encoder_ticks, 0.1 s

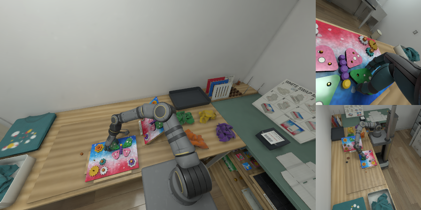R joints -1 68 53 83 -14 48 -86, 368 355 46, 0 1 -100, -59 81 0, 41, tips 14 10 104, 17 64 105, 3 64 105. Torso joints 575. Base. Camera 18 140 748, 67 -17 -72, -25 -97 0
2038,2820,2650,2990,1883,2589,1065,41,14,10,104,17,64,105,3,64,105,575,0,0,2048

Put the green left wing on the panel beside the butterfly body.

2038,2822,2649,2990,1883,2586,1064,26,15,31,101,17,51,103,4,57,103,575,0,0,2048
